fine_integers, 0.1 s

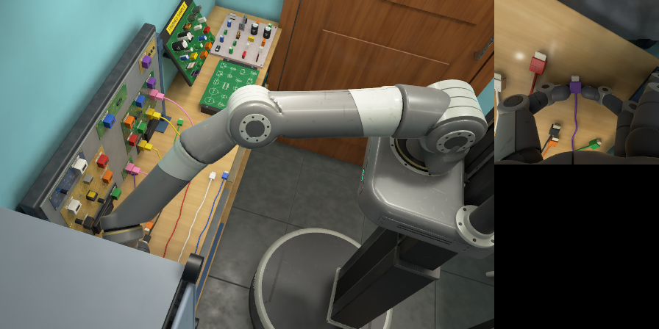R 645 348 803, 3 5 -100, 92 40 5, 15, tips 0 -22 156, 30 121 160, 0 17 160, -30 124 158. Base. Camera 342 651 1946, 8 -56 -83, -95 -31 11
64500,34820,80268,-17198,-26241,-937,1536,0,-2181,15616,3034,12112,16022,0,1685,15955,-3035,12365,15792,0,0,0

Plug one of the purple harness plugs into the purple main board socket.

64510,34834,80249,-17225,-26250,-965,0,0,-1867,15564,3034,11312,16622,0,1137,15606,-3034,11665,16392,-6,0,0
